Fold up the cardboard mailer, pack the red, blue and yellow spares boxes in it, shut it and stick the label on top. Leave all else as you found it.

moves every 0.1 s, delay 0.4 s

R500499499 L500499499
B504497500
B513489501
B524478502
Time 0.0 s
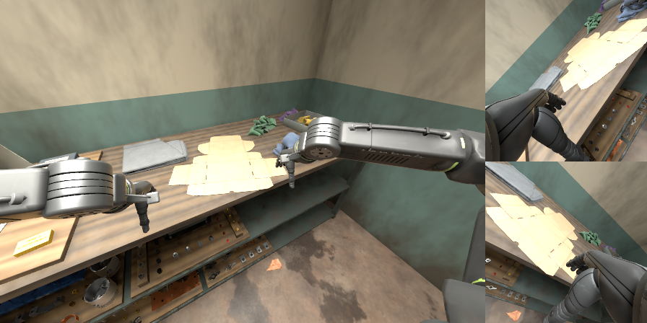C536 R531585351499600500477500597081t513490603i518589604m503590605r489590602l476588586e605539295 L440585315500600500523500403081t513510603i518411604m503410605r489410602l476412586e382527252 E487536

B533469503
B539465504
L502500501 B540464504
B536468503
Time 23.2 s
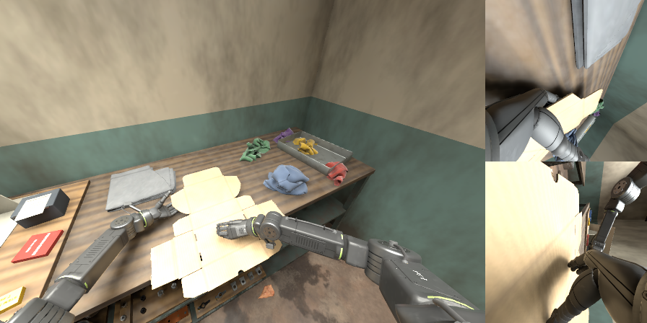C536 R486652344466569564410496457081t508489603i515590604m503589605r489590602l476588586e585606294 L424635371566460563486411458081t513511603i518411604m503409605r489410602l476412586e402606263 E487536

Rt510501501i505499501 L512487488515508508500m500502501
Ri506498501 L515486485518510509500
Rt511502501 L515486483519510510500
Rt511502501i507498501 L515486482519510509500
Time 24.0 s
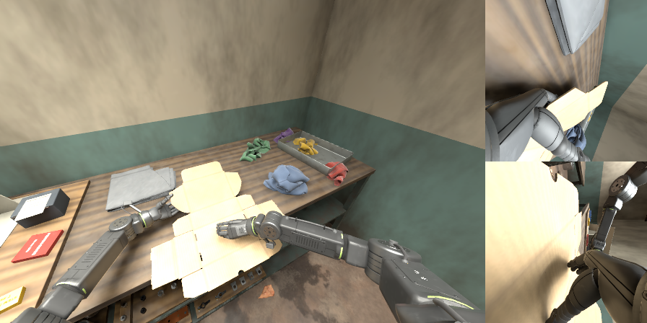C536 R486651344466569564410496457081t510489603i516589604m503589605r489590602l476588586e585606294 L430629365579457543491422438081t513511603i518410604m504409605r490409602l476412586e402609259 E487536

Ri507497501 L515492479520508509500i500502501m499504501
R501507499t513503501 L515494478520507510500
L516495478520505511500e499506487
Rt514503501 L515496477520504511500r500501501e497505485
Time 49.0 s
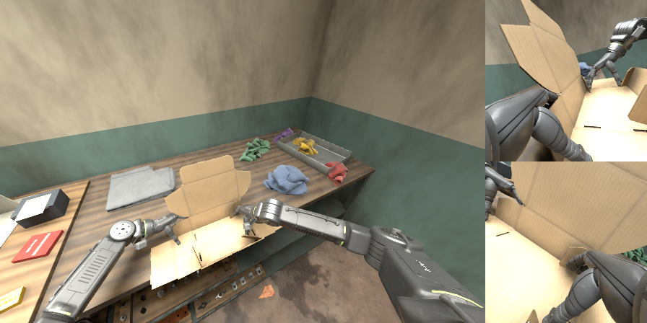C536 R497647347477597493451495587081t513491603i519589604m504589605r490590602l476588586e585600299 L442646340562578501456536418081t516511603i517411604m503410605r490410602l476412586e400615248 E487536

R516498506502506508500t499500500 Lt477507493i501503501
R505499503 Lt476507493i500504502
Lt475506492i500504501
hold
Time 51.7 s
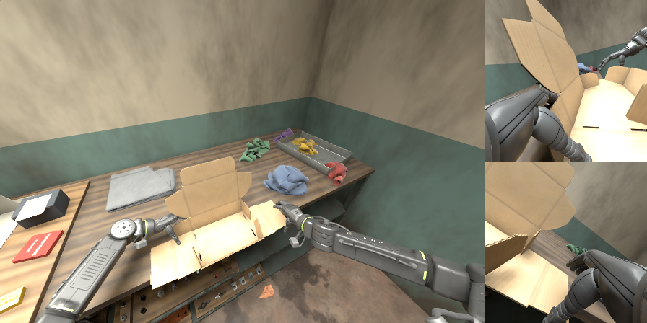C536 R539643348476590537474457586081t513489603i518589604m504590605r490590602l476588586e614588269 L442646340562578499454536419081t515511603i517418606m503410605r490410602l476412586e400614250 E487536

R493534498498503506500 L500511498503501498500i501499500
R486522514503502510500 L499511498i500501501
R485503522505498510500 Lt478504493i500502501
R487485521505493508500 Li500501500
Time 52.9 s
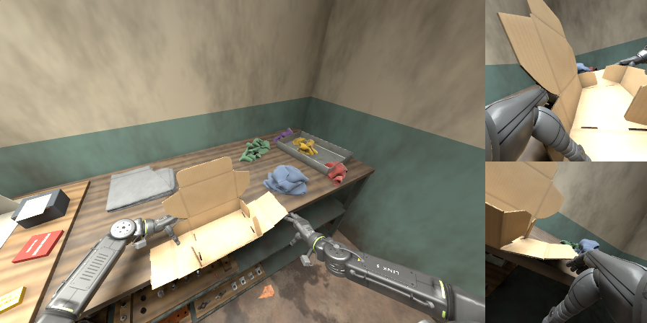C536 R542649343463585539482453586081t513490603i517589604m503589606r490590602l476588586e614592262 L442646340563578499454536419081t515512603i517417606m503410605r490410602l476412586e400614250 E487536

R471496483503513513500i502501500e480544477 Lt485504496i501504501
R477499481502517514500e477544471 Lt485504496
R481501482500519513500e474543470 Lt486505496
R482502485499519512500 Lt487505496
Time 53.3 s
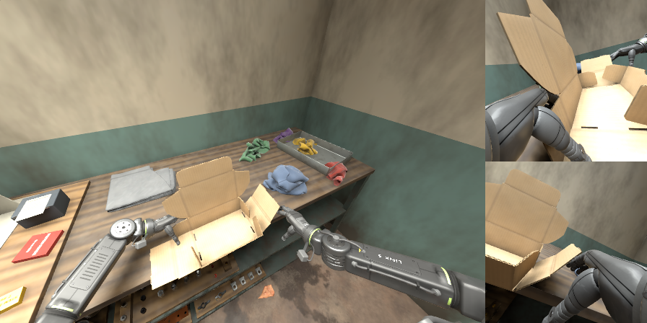C536 R530636340453581536478450584081t513490603i517589604m503590605r490590602l476588586e615590266 L442646340563578499454536419081t515512603i517417605m503410605r490410602l476412586e400614250 E487536

R480501491501515511500 Lt488505496i501503501
R476499499504509509500 Lt488505496
R475497509506500503500 Lt489506496
R475494518507492496500 Lt489506496i500502500
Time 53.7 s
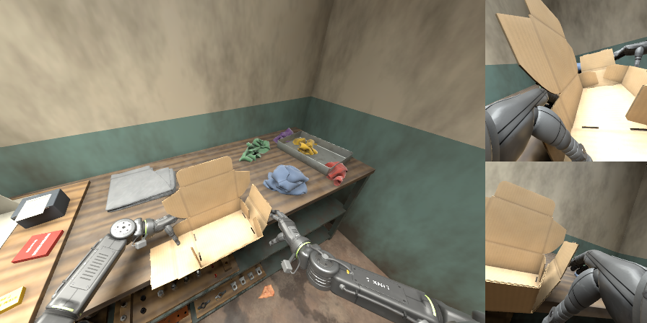C536 R521635334449572547501446584081t513490603i518590604m504590605r490590602l476588586e607604257 L442646340563578499453536419081t516512603i518418606m503410605r490410602l476412586e401614250 E487536

R479493518506486491500 Lt491507496i500501500
R483494512506482488500i500499501
R486496505505481486500 Lt492506496
R486498501503481485500 Lt492506497
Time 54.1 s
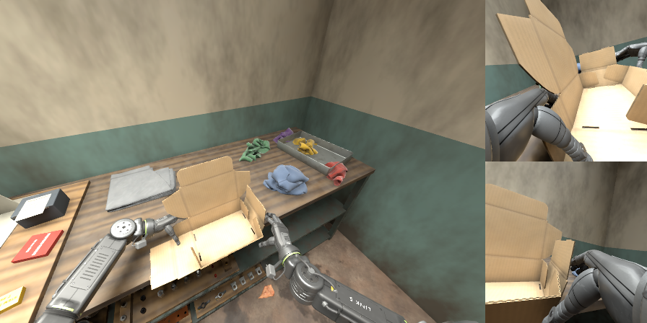C536 R514634333448565555517444581081t513490603i518590604m504590605r490590602l476588586e597616251 L442646340563578499453537419081t517512603i518419606m503410605r490410602l476412586e401614250 E487536

R485501499500482485500t501502501 Lt492506497
R484504499496484484500 Lt493505497
R484506499491485484500
R485508500487487484500t501502501 Lt492504497
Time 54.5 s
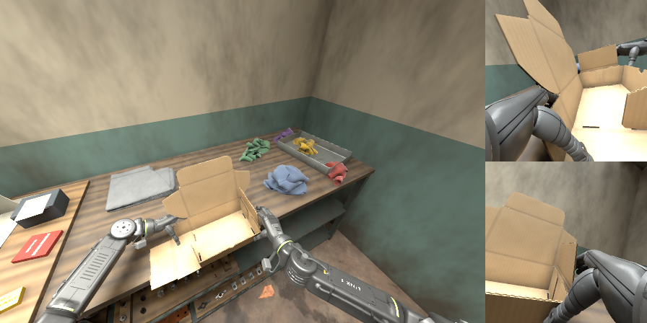C536 R507632338446568549492438578081t512488603i517588605m504590605r490590602l476588586e599612264 L442647340563578499453537420081t518512602i518418606m503410605r490410602l476412586e401614250 E487536

R489508501488489483500
R492507501491490481500i503500500 Lt491503498
R495506501496492479500e493480533 Lt490502499
R497506500500492478500t501502501i502501500e491485527 Lt490501499
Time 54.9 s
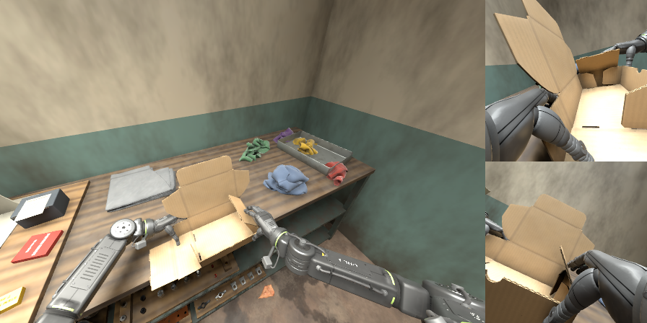C536 R503634337451578539470443576081t512489603i516589604m504590605r490590602l476588586e601606274 L442647340563578499453537420081t519513602i517418606m503410605r490410602l476412586e401615249 E487536

R500505500502490479500m500499500
R503506499502486481500 Lt490502499
R506506498502482484500i501500500m501496501 Lt489502499
R508506497501480487500t499501500
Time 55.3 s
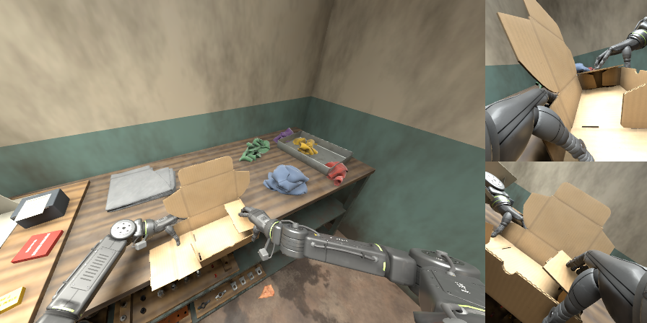C536 R501636338465590525451459577081t513489603i518588605m503591605r490590602l476588586e599599286 L442647340563578500453537420081t519512601i517418606m503410605r490410602l476412586e401615249 E487536

R509506495501478488500t499500500i501498501m503493502
R509506494501478489500t499499500i501496502m503491503
R509506495502478489500t499498500m503489503
R509506496503478490500i500495502m503488503r501498501
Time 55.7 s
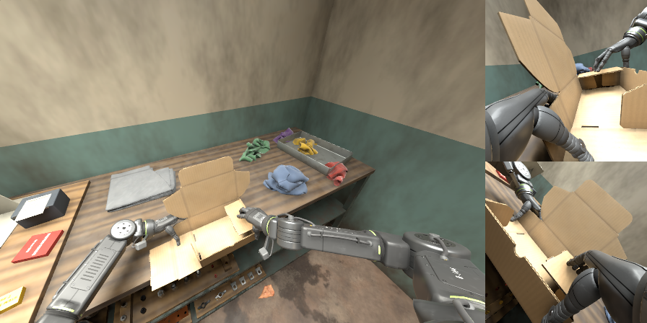C536 R503637338482595526430469565081t514491604i518592603m501595604r489591602l476588586e600591293 L442647340563578500453537420081t519512601i517418606m503410605r490410602l476412586e401615249 E487536

R508506499504478490500i500494502m503487503 Lt488502499i501502501
R507506501505478490500m503486502
R505507504505479490500i500494502m502486502r500498500 Lt488502498i501503500
R504507507505479490500m502487502r500498500 L502508497t487502498
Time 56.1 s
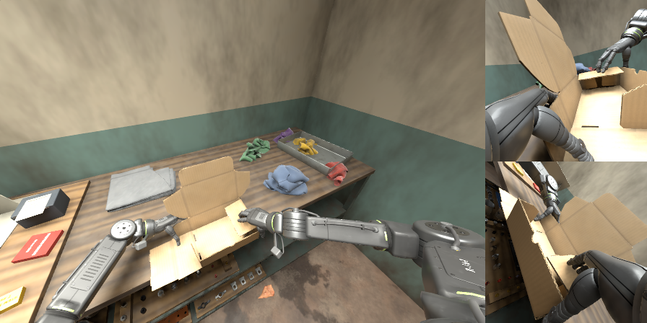C536 R506638337486596526415475547081t513490603i519592603m502596604r489591602l476588586e602586294 L443647340563578499453537420081t519512602i517418606m503410605r490410602l476412586e401615249 E487536

R501506511505479489500i500497501r500499500 Li501501500
R498504516506479489500i499502499r500501500
R496505518505480487500i499503499m500495501e480483524
R497506518505482485500m499497500e477485524 Li501502500
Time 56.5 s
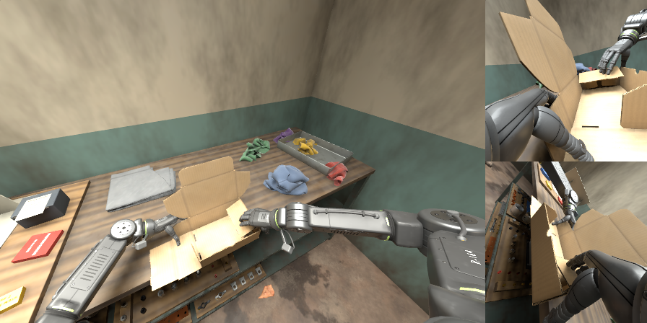C536 R508638337489595529404482522081t513490603i518589604m504590605r490590602l476588586e602579297 L443647340563578499453537420081t519512602i517418606m503410605r490410602l476412586e401615249 E487536

R498506516504484482500m499498500
R499507513504487480500m499498501 Lt487502498
R500510510504490478500m498497501
R501513508504492478500i500499500m498496502 Li501503501
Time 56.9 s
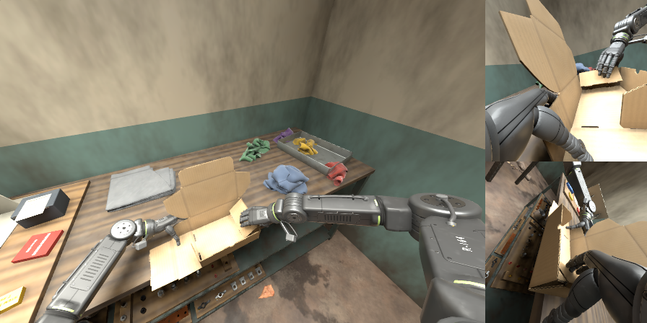C536 R508640342492594534400493496081t513490603i518588605m506584606r490590602l476588586e598573303 L443647340563578499453537420081t518512602i517418606m503410605r490410602l476412586e401615249 E487536

R502520507504495481500m498494502
R502527505503498485500i501495502m499491503 Li500504501
R504527504502500489500i502492503 Li500505501
Ri502489504m502486504
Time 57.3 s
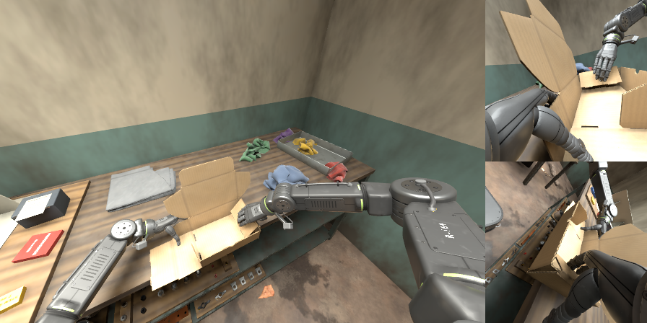C536 R507641347506592539404516478081t513489603i517592603m504592604r490590602l476588586e589569312 L443647340563578500453537420081t518511602i517418605m503410605r490410602l476412586e402615250 E487536

Ri501490504m502489503r501493503
Ri502489504m501496501r500493502 Li501503501
Rt500503501i502488504r500492502
Ri502486504m501497500r501492502
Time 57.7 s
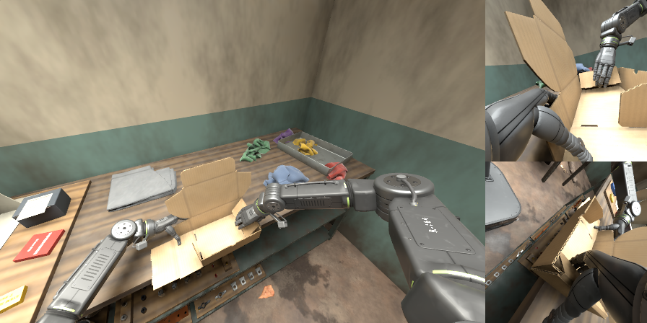C536 R507645348515589542407527474081t512489603i517594602m502592605r488596600l476588586e585571314 L443647340563578500454537420081t518509602i517419606m503410605r490410602l476412586e402615250 E487536

Ri502487504m501498500r501492503
Rt500504501i502487504r500491503 Li501502500
Ri502485505m500499500 Lt485504498
Rt501505502i503484505m500500499r500490503 Li501501500
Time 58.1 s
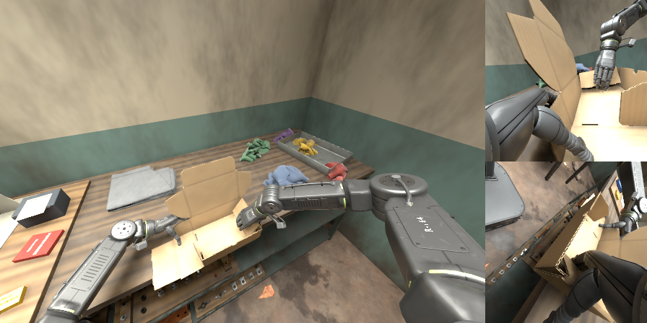C536 R507646348517589542408530474081t512487602i517593602m503587606r489594601l476588586e584571315 L443647340563577500454538420081t519510602i517420606m503410605r490410602l476412586e402615250 E487536

Rm500501499r500490503 Lt484504497
Rt501505502r500489503
Rt500507502m500502500 Li501501500
Rm500502500r500488503
Rt500508502
Rr500487503 Lt484503497
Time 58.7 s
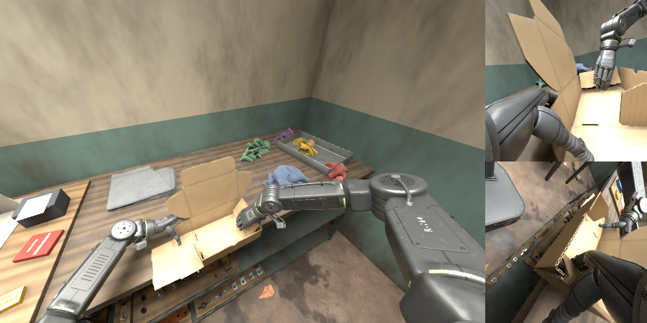C536 R507646348517589542408530474081t513488603i517593603m504587605r490593601l476588586e584571315 L443647340563578500454537420081t519510603i517420606m503410605r490410602l476412586e402615250 E487536

hold
Rr500487503 Lt483504497
Rt500505501r500486503
hold
Rt500503500i503483504r500486503 Li501502501
Rt500502500r500486504
Rt500501500r499486504 Lt482504497
Ri503485504r499485504 Li501503500
Ri503484504 Lt482503497i501502500
hold
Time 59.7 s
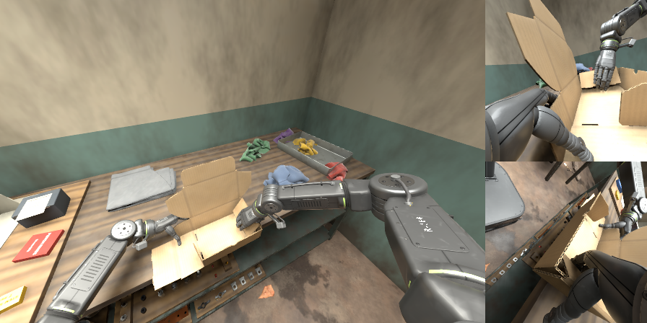C536 R507646348517589542408530474081t513494604i517590603m504589605r490591601l476588586e584571315 L443647340563577500454537419081t519510603i517419606m503410605r490410602l476412586e402615250 E487536

Ri503485504r500484503 Li501500500
Lt482503497
Li501501500
Ri504485504
Rr499484503
hold
Li501502501
hold
Rt499502501r499483503
Lt483503497
L500504498502497499500e498502492
Rt499504501 L496496497502490499500t484503497e491502480
Rt499503500 L490492493500484501500e483498472
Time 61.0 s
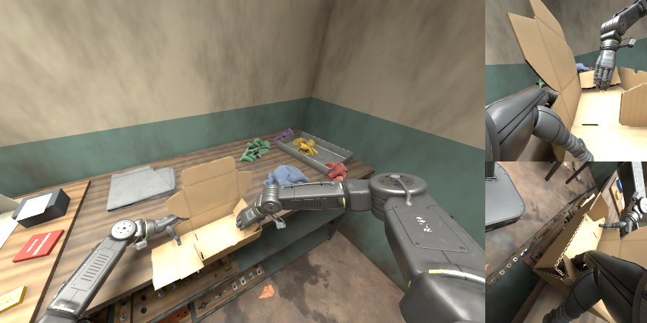C536 R507646348517589542408530474081t513492603i518590603m504589605r490591602l476588586e584571315 L443647340563578499454537419081t519510603i517419606m503410605r490410602l476412586e402615250 E487536

L483492489498483505500t486503497i500501500
L479494486495483507500t491501498i500499500
Rt500501501 L477497484493484508500t502500501i500499500
Rt501501501i502490502r500489501 L478500486493483505500t509499503
Rr500491501 L482502489494481501500t510499503i500495499
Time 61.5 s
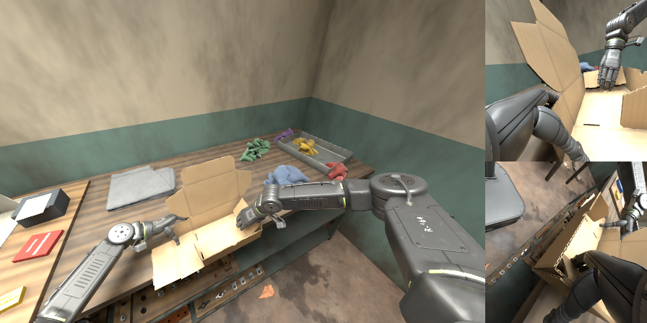C536 R508646348517589542408530474081t512493603i518588604m504589605r490589602l476588586e584570314 L441645338562579507464536414081t506511601i518420607m503410605r490410602l476412586e397613242 E487536

L488503491496480496500i500492498
Rr499493501 L493504490496481492500t503500500
Rt501502500r499495501 L504502484496486489500
Ri502491502r499496501 L517499474495492488500
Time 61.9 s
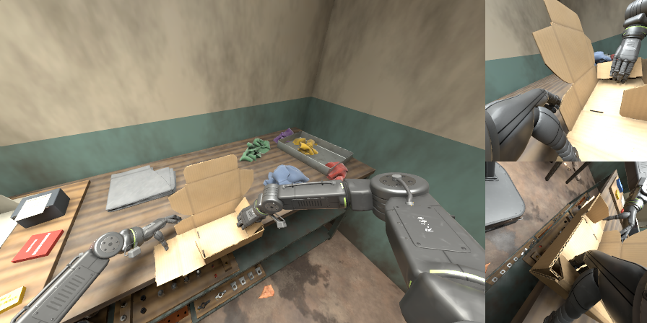C536 R508646348517589542408530474081t512490603i518585605m504589605r489585603l476588586e584570314 L433645334554584511477527407081t506511602i518419607m503410605r490410602l476412586e391610235 E487536

Rr499496501 L532497470492496488500i500499500
Rt500501501i501491502r499497501 L542498471488496489500
Rr500498501 L546500480486493493500
Rr500499501 L544500491485489498500
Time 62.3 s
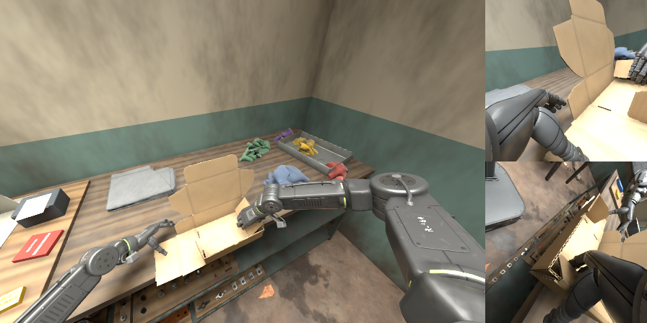C536 R508646348518589542408530474081t513493603i518584605m504589605r489585603l476588586e584570314 L430646330557580519500523403081t512510603i518412605m503410605r490410602l476412586e389609227 E487536

Rt501504501r500499500 L540500500486485503500
Rt501503500r499500500 L537500505487483507500
L536502513490483510500
Rt501501500i501491502r500501500 L537505524494484513500
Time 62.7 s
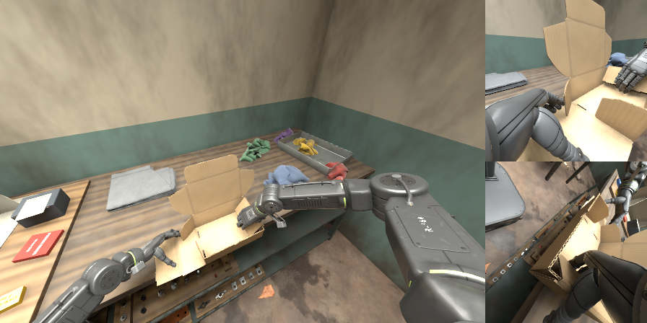C536 R508646348518589542408530475081t513490603i518584605m504589605r489586603l476588586e584570314 L444645320566574513510509401081t513511603i518411604m503410605r490410602l476412586e394614221 E487536

Rr500501500 L534507532499484515500
Rr500502499 L526507535503484514500i500498499
Rr500502499 L518506528505486511500
Ri501491502 L510504517t505499501i501496499
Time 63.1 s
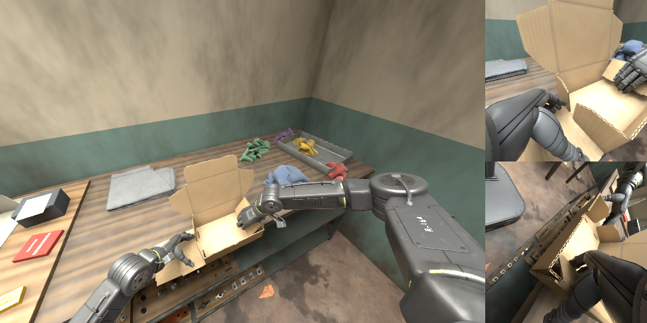C536 R508646348518589542408531475081t513493603i518584605m504589605r489587603l476588586e584570314 L455645322559580513526497404081t513511603i518412605m503410605r490410602l476412586e405623225 E487536

L501502498503499504500
L493501477504508503500t503500500i501495498r500499499
L483500463504512504500e461489465
L473499460504513507500t501502499i500497499
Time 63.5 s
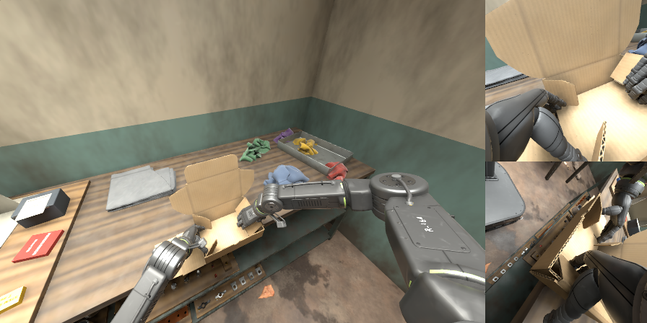C536 R508646348518589542408531475081t513493603i518584606m504589605r489589602l476588586e584570314 L463648333542588524546503411081t511510603i517414605m503410605r490411603l476412586e424630235 E487536

L467498465506510505500t500504499i500499500
Rt500501501 L465498472510506500500t499503499i500502501
L471497481511503496500t498501500
L483498490508501496500
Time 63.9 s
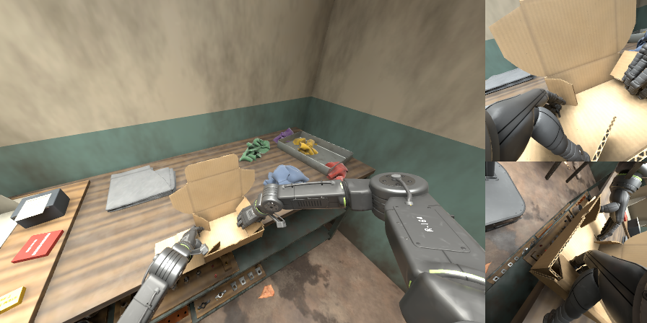C536 R508646348518589542408531475081t513493603i517584606m504589605r489590602l476588586e584570314 L461648327540588526540508409081t514507604i518410604m503410605r490410602l476412586e418629229 E487536

hold
Rt501504500
hold
L500500500
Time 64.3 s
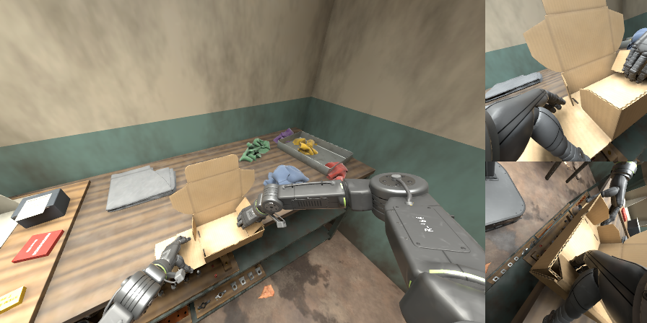C536 R508646348518589542408531475081t513490603i517584606m504589605r489590602l476588586e584570314 L450647317540586531532518407081t514511603i518410604m503410605r490410602l476412586e405622215 E487536

Rt500501501
hold
hold
Ri501492501
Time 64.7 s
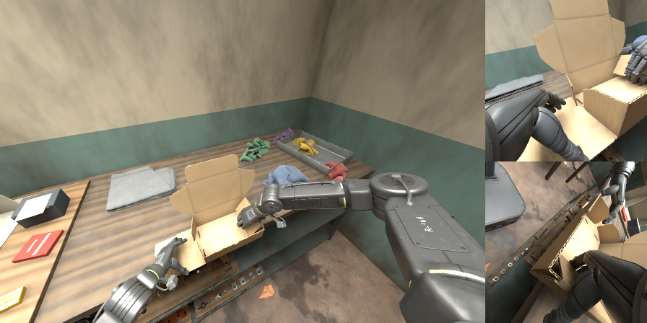C536 R508646348518589542408531475080t513494603i517584606m504589605r489590602l476588586e584570314 L448647316542584534532521408081t513511603i518410604m503410605r490410602l476412586e404621213 E487536

hold
hold
Rt501502500i501493502
hold
Rt501502500
Rt501500500
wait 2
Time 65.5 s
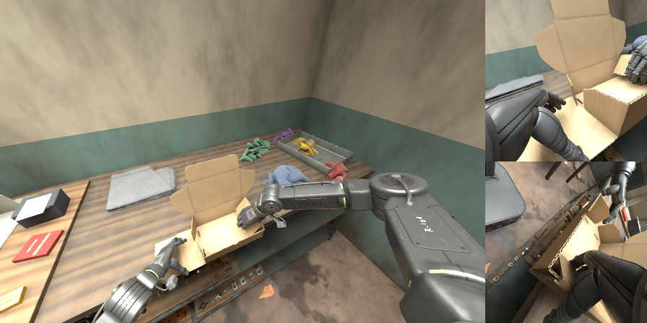C536 R508646348519589542408531475081t513492603i517583606m504589605r489590602l476588586e584570314 L448647316542584534532521408081t513511603i518410604m503410605r490410602l476412586e404621213 E487536

hold
hold
Ri502494501
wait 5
Ri502493502
Rt501500500
hold
hold
Ri502493501
Ri502494501
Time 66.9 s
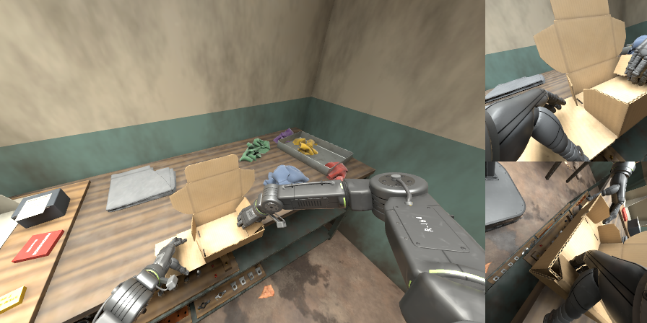C536 R508646348519589542408531475080t513493603i517583606m504589605r489590602l476588586e584570314 L448647316542584534532521408081t513511603i518410604m503410605r490410602l476412586e404621213 E487536

hold
Ri502493501
Ri502493502
Ri502492502
hold
Ri502493501 L503500503499501501500
Ri502494501 L510498510495502506500
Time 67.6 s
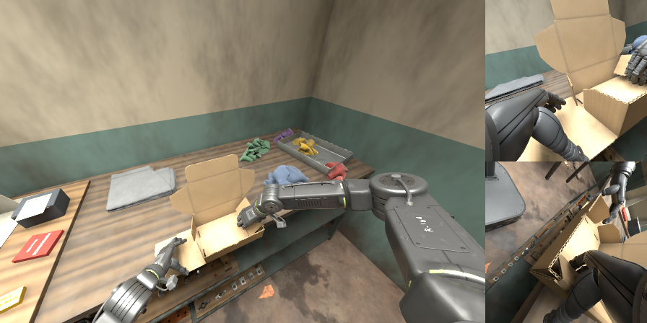C536 R508646348518589542408531475080t513493603i517583606m504589605r489590602l476588586e584570314 L448647316542584534532521408081t513511603i518410604m503410605r490410602l476412586e404621213 E487536

L519496518491503510500
L528495525490503510500
Ri502493502 L533497530490501507500
L535501532492496501500
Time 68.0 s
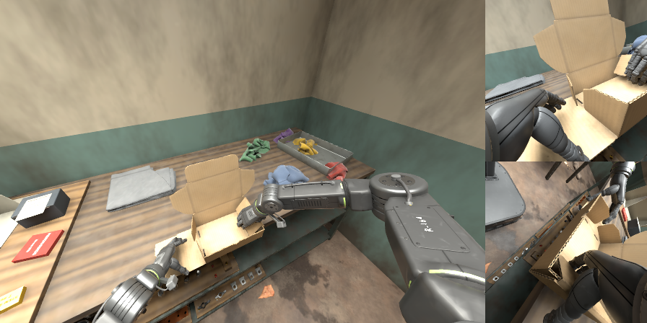C536 R508646348518589542408531475080t513493603i517582606m504589605r489590602l476588586e584570314 L448647317542585534532521408081t513511603i518410604m503410605r490410602l476412586e404621213 E487536

Ri501494501 L533504532493491498500
L526505532494488498500e539509537
L518504529495488499500t504498501
L510502520497491500500
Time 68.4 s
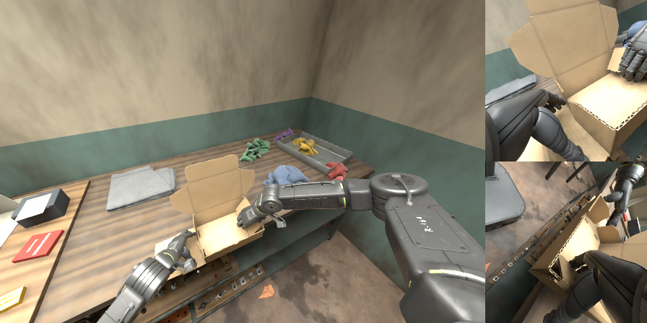C536 R508646348518589542408531475080t513493603i518583606m504589605r489590602l476588586e584570314 L456646324534591523528514405081t513511603i518411604m503410605r490410602l476412586e409625227 E487536

L504500508498497501500t503500500
Ri502493502 L499499495499506504500t503500500
L495498486499512506500t502501500
L491498480501516509500
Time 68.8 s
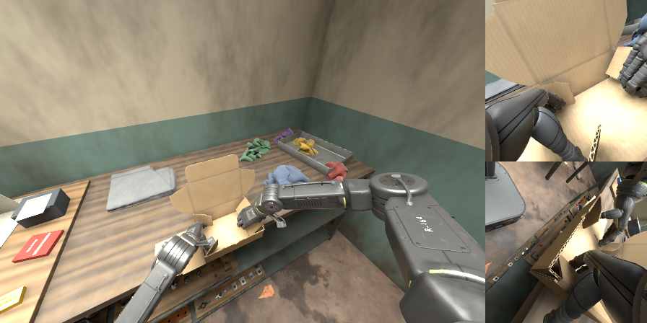C536 R508646348518589542408531475080t513493603i517583606m504589605r489590602l476588586e584570314 L465648335533592520540505409081t511510603i518411604m503410605r490410602l476412586e424629242 E487536

Ri502494501 L486499476503516511500
Ri502495501 L481500475506514513500t500502499
Ri502496501 L475500474508509513500
L467497473510501511500t499501500
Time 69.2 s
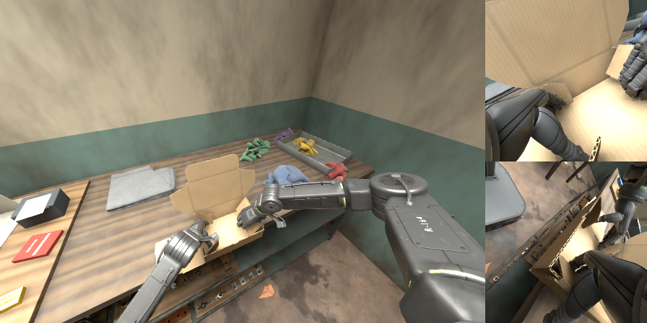C536 R508646348519589542408531475080t513493603i517582606m504589605r489590602l476588586e584570314 L465647335530594517536506407081t514509604i518411604m503410605r490410602l476412586e422628242 E487536

L464495475510495508500
Ri503496501 L474495483507495504500
L487498492
Ri503497500
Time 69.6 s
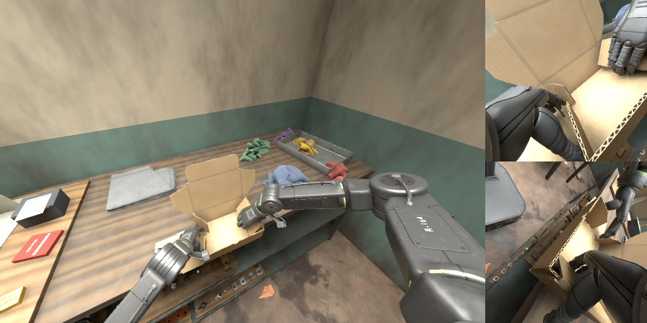C536 R508646348518589542408531475080t513493603i517582606m504589605r489590602l476588586e584570314 L459647326519596519519515403081t514511603i518411604m503410605r490410602l476412586e412626235 E487536

hold
Ri503498500
Ri502495502
Ri502494502
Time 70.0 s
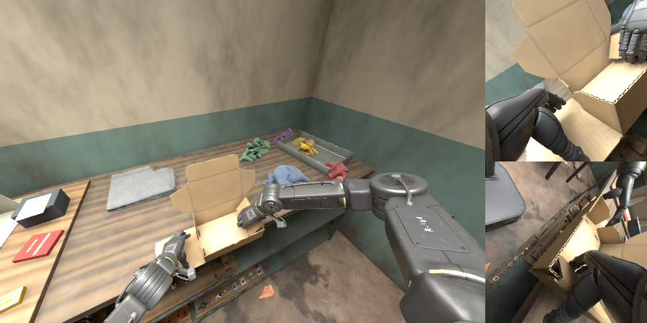C536 R508646349518589542408531475080t513493603i517582606m504589605r489590602l476588586e584570314 L449646320512595528522525406081t513511603i518411604m503410605r490410602l476412586e406623224 E487536

L495498496504498503500
Ri503496501 L487494491511495506500e497498479
Ri503497500 L480493485516493509500
L477492480519493510500
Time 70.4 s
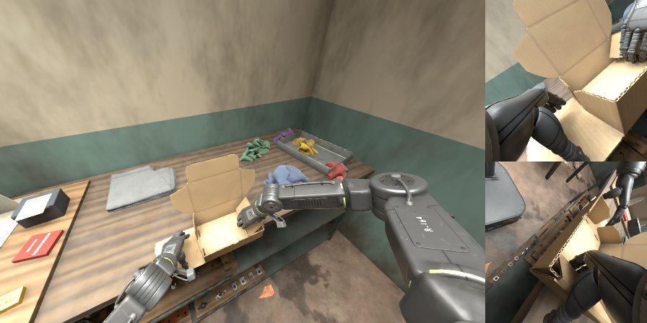C536 R508646348519589542408531475080t513493603i517583606m504589605r489590602l476588586e584570314 L449646320512595528522525406081t513511603i518411604m503410605r490410602l476412586e406623224 E487536

Ri503498500 L476494473520493511500
Ri502495502 L475496464520493511500
Ri502494502 L478501454517495509500e503481436
Ri502495501 L483509445512498505500e500472435
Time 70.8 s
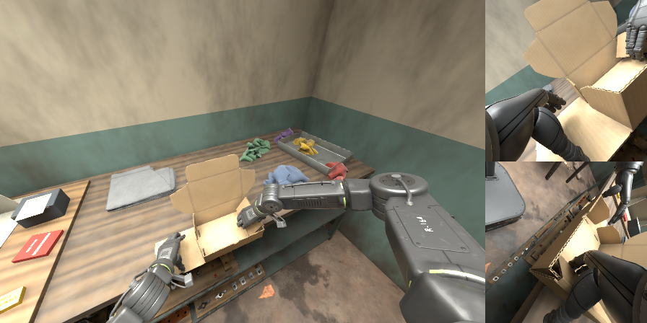C536 R508646348518589542408531475080t513493603i517582606m504589605r489590602l476588586e584570314 L445644318505593538524535410081t513511603i518411604m503410605r490410602l476412586e405623218 E487536

Ri503497500 L490521442506501502500e499468441
L496533444502504500500e501469451
Ri503496501 L501543453499507498500e500476467
Ri502494502 L506549465496512497500
